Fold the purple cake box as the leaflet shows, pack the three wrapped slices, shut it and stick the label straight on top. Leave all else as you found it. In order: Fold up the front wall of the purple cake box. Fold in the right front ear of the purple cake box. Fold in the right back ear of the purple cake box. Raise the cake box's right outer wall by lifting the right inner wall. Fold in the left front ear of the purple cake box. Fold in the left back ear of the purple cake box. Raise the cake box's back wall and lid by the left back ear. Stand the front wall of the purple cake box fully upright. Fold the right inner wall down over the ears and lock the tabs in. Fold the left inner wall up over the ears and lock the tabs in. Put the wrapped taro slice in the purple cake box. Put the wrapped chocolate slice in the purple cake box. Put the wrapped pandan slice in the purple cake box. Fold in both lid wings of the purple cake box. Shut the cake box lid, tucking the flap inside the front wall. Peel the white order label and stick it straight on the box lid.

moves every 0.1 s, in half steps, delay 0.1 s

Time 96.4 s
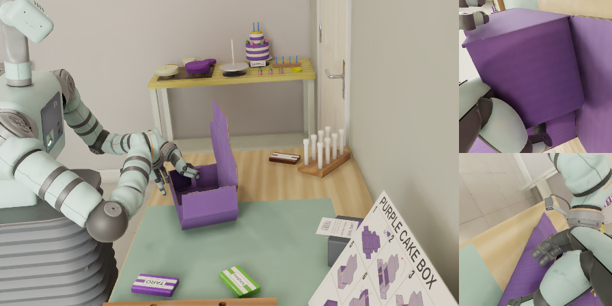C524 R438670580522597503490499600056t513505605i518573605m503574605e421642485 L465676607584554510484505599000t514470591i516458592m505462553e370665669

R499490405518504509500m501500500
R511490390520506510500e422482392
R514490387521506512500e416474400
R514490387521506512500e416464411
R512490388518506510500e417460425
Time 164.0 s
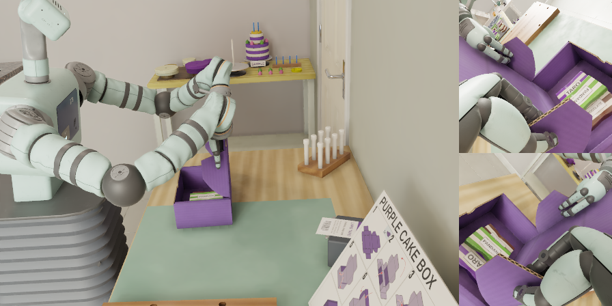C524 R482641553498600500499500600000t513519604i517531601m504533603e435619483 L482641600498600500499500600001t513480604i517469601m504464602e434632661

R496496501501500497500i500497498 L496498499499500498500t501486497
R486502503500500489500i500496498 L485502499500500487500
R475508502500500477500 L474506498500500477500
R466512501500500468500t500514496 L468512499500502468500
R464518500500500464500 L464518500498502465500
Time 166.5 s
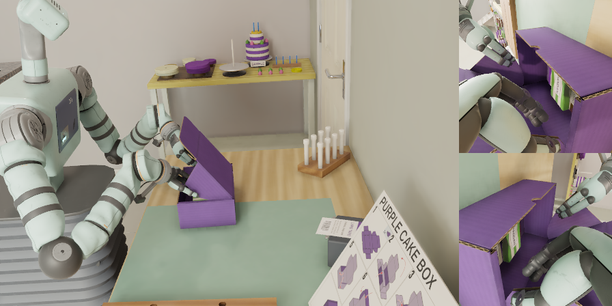C524 R465661553574567500500500600024t512512604i517548605m505549604e397654472 L464661599574567501499500600025t512488604i518451604m507450604e387671658

Rt500505500 Lt500496500i500496500m498495500
R496494499t500506500m499503500 L496494501t500494500
R488482496501500508500t500506500i500501500 L489482506499500509500t500494500i500499500m499499500
R480468490500500519500t500505500 L481468511500500519500t500495500
R474456486500500525500t500505500 L474456516500500525500t500495500
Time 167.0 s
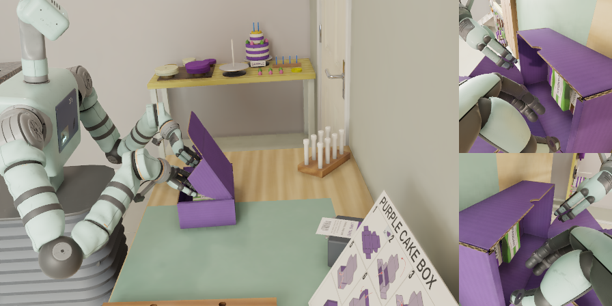C524 R464660553573569500500500600029t513516605i517557606m503557605e398653471 L463660600573569501499500600029t513484604i518443605m504443605e389671659

R473450482500500530500 L473448520500500532500
R481452471499500534500 L481452530499500534500
R492456458499500534500e522430465 L491458541499500532500
R499462454500500532500 L500462549500500532500
R503468454501500527500 L504466549500500530500e535442551
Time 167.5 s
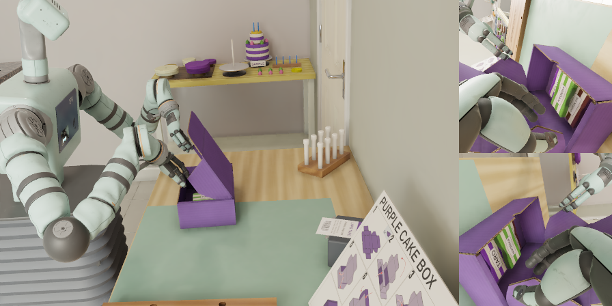C524 R458649545550586500500500600025t513520605i517557606m503558605e407636463 L457648607551586500499500600024t513479604i518443605m504443605e404659671

R506476462501500521500m500494498 L503476539499500522500
R503482471499500515500m501484497 L502484529501500515500m500515496
R502488480498502507500m501476495 L502490518m500523495
Rm501470494 Lm500529494
Rm500466493 Lm500533493
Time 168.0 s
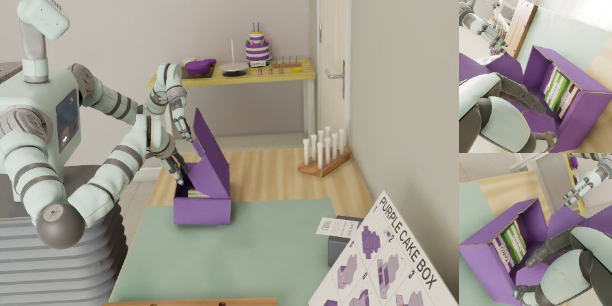C524 R458643538534594501499499600036t513520605i517557606m504581608e407626458 L458643614534594499500501600036t513479604i518443605m504419608e410648680

Rm500463491 Lm500536491
R500500494m500459489 Lm500539489
Rm500456486 Lm500543487
Rm500454483 Lm501545484
Rm499452482 Lm503548482
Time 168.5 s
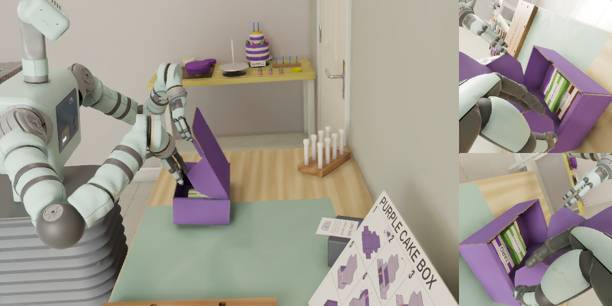C524 R458643538534594501498499600035t513520605i517557606m506579609e408626458 L458643614534594499501501600035t513479604i518443605m500420608e410648680

Rm500452481 Lm505548481
Rm504452481
Lm502548481
hold
hold
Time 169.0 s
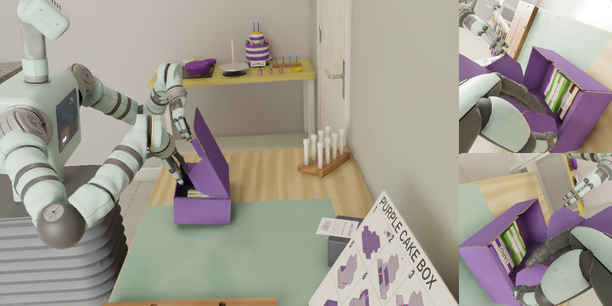C524 R458644538534594502498499600035t513520605i517557606m502579608e408626458 L458643614534594499501501600035t513479604i518443605m504421608e410648680

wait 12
Lm501548481
hold
hold
hold
hold
hold
hold
hold
hold
R494504489498504494500 L493504509502496495500
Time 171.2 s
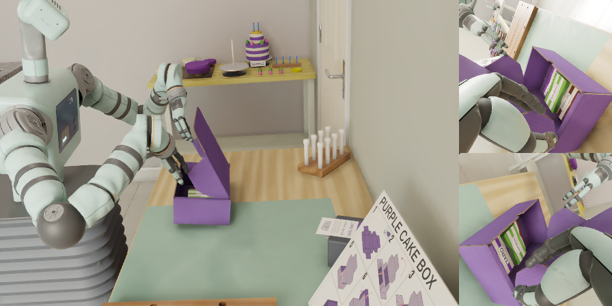C524 R458643538534594502498499600035t513520605i517557606m502579608e408626458 L458643614534594499501501600035t513479604i518443605m501421608e410648680

R487508492499504490500m502452481 L486508507501496491500
R483510493496504489500 L483510506502496489500
R483512495496504489500 L485510505502496487500
R487510500499504490500m501454480 L488508502500494489500m503546480
R491506503499504492500 L490504497502494493500
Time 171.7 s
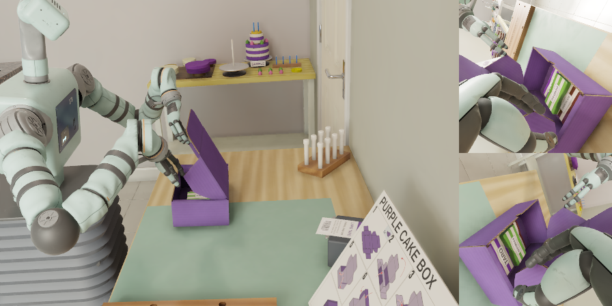C524 R455646539541591502498499600033t513520605i517557606m503576608e404629457 L454645613541591499501501600033t513479604i518443605m501425608e406653679

R496502508 L495502493502496495500e497512486
R500500511497502497500 L499500492
R501500504 L501500497m500536481
hold
Rm500468482 L499498509
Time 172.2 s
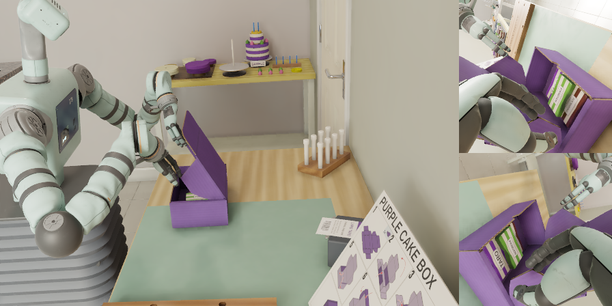C524 R454647543544590502498499600027t513521605i517557606m505562606e405631459 L453646609544590499500501600026t513479604i518443605m504439606e406655675

hold
hold
R501500502 L499500498
R500500511 L498500488
R497500516 L497500484
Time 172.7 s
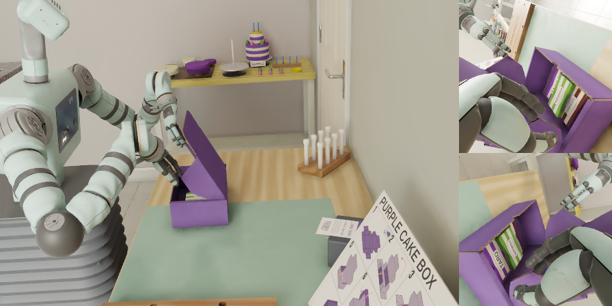C524 R454647544544590502498499600025t513521605i517557606m503559605e406631460 L453646608544590499500500600025t513479604i518443605m504441606e406655675

R497500516 L497500484m501524484
R498500507m501481487 L497500492m501519486
R498498501m501486490 Lm501515490
Rm501489492 Lm501512491
Rm501490494 Lm501510493
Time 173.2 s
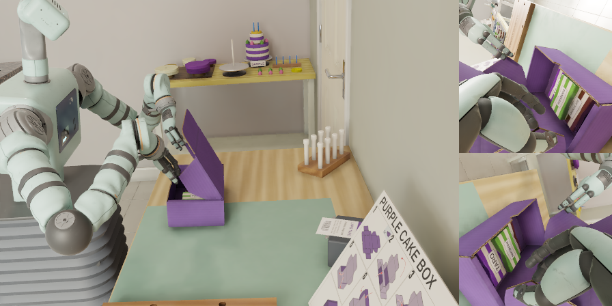C524 R453647548544590501498500600018t513521605i517557606m504545599e409632462 L453647604544590500500500600018t513479604i518443605m503454599e408655673

Rm501492495 Lm501508495
R494502496500502500500m502494497 L493502505m500507496
R488508496t500502500i500499500m503495498 L487508505m499505498
R486508496t500496500i500505500m502502501 L486508503t500506500i500494500m499498500
Rt500490500i500510500m502511502 L492502503t500511500i500489500m499490502
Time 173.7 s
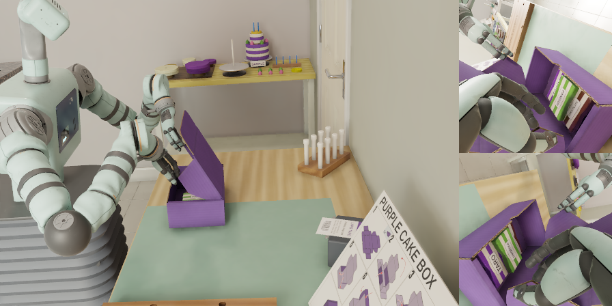C524 R452648548544590501499500600018t513521605i517557606m503546600e408633462 L451648605544590500499500600019t513479604i518443605m503453600e406656673

Rt500489500i500511500m501514503 Lm499487503
Rm500517504 Lm500483504
Rm499513503 Lm501486503
Rm499509502
Lm501495501
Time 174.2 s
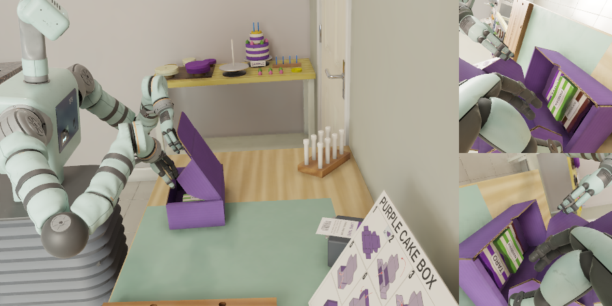C524 R451649547544590500499500600042t513511605i517568606m505564605e407633461 L451649605544590500499500600043t513490604i518432605m503436604e405657673

Rm499502500
hold
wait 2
R479490501 L477490502e497500503
R461482497 L459482504e496496512
R466484482 L468484518
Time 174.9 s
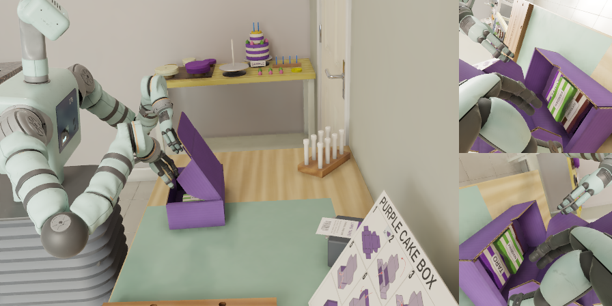C524 R450648547544590501499500600046t513510605i517568606m503568605e407633461 L449648605544590500499500600046t513490604i518432605m504431605e405657673

R481488469e468488475 L483488531
R491490463e464488475 L490490537501502502500e476526481
R494490460499502503500t500497500i500503500m500503500e463480473 L497492546e470572402
R498486452498510507500t500491500i500509500m500509500 L511494568500498500500e469554428
R504480450498518513500t500486500i500514500m500514500 L526498582t500503500i500497500m500497500e481510500
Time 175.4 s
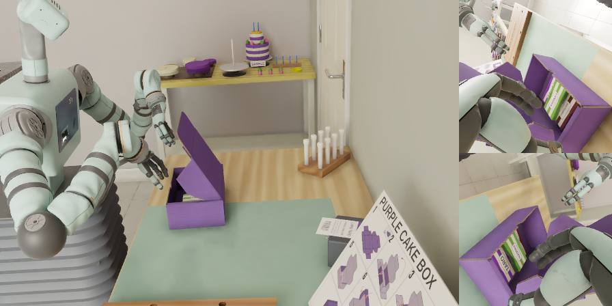C524 R445645539544590500500500600046t513510605i517569606m503569605e398628454 L444645614544590500500500600046t513490604i518432605m504431605e399663668

R507476472496524518500t500483499i500516499m500517500 L553502573501500504500t500508500i500491500m500492500e508488518
R511476494495528521500t500486499i500512499m500514500 L581508550501500510500t500513500i500486500m500486500e539480501
R515476501495530523500i500508499 L598512521501500515500t500517499i500484500m500483500e559470494
R515476499495530523500t500497499 L604514495502500518500t500514499m500486500e569464486
R510476499495530523500 L603516479501498521500i500493499e576462469
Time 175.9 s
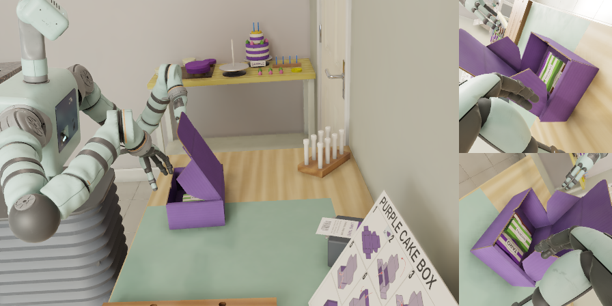C524 R447640532526596489523505597081t513491603i518588605m503589606e401616451 L461647629537593499500501600071t513502604i518418605m504419605e404660668

R508476499495530523500 L594518467500498525500e575462453
R510476499497528522500 L575524448502496529500e569464442
R510476499497528522500 L559526431501494534500e560464437
R510476499495530523500 L547528422499494534500e555464432
R512476498495530523500 L537530419500496532500e546466427
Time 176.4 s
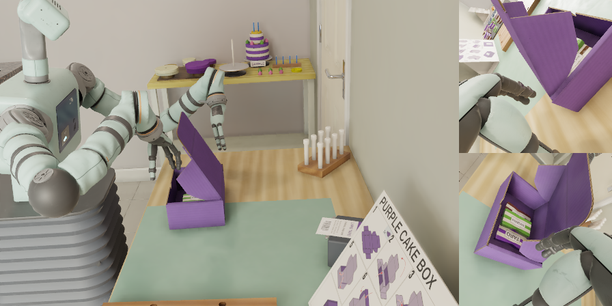C524 R450634531499598481547517587081t513490603i518589604m503590605e410605455 L484654618510600500497500600081t513511603i518411604m504411605e424650656

R510476499496528520500 L523536414500496525500e532476423
R510476499496528520500 L508540408500496519500e521484438
R510476499495530523500 L496540410e510492463
R511478500495530523500 L488538422e503498484
R511476500497528522500 L483528446499500498500e499502496
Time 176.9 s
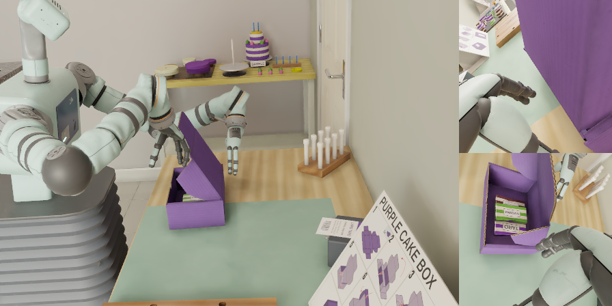C524 R452629530472594480564533569081t513490603i518589604m503590605e417596459 L489665594487599500494499600081t513511603i518411604m504411605e431644641

R510476499496528520500 L481516471
R510478499495530521500 L478506486
R511478502495530521500 L478500497
R510480511496530520500 L485498501
R510484524498532518500
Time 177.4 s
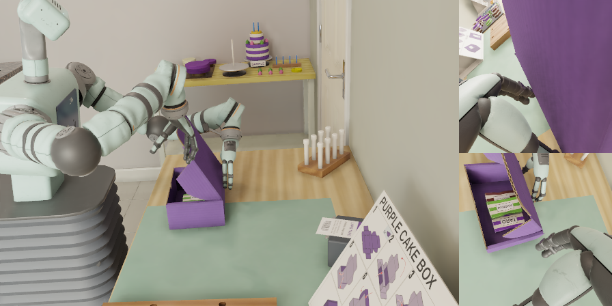C524 R455623530448585488572550548081t513490603i518589604m503590605e421589463 L485670586488599500494499600081t513511603i518411604m504411605e429647641

R511486543498534511500
R509488562498536507500
R509492580499536504500
R508494590501538502500
R506496597502538499500
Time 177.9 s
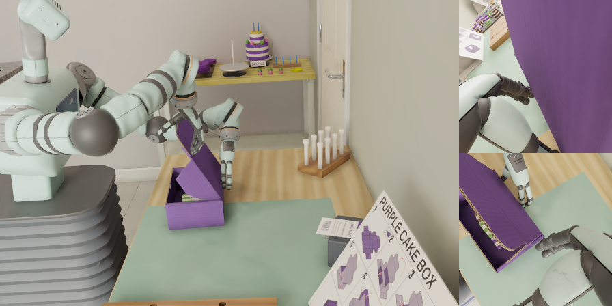C524 R458620544438578506577560522081t513490603i518589604m503590605e430583473 L485670586488599500494499600081t513511603i518411604m504411605e429647641

R507498599501538497500e539492565
R506498595501536497500e536492566
R505496587502532499500e531494565
R504496566502526499500e523496553
R502498544501518497500e512494534
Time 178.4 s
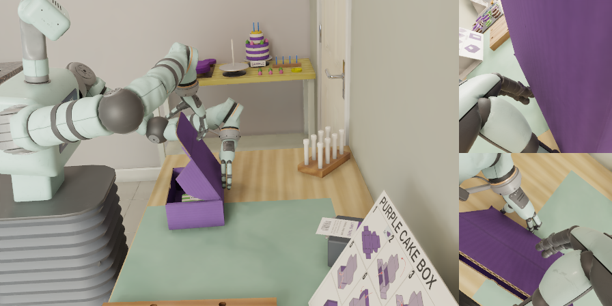C524 R461620571443578527580560495081t513490603i518589604m503590605e439580491 L484670586488599500494500600081t513511603i518411604m504411605e429647641

R498496520
L496498499
R497498499
hold
hold
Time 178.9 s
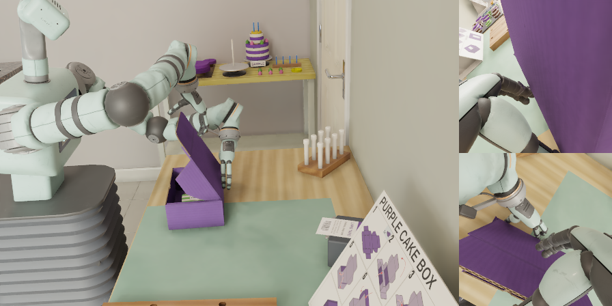C524 R461620577446578532580559489081t513490603i518589604m503590605e441578495 L484670586488599500494500600081t513511603i518411604m504411605e429647641

hold
hold
hold
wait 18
R510512499501500502500 L496496499
R520526497 L494496500500498500500
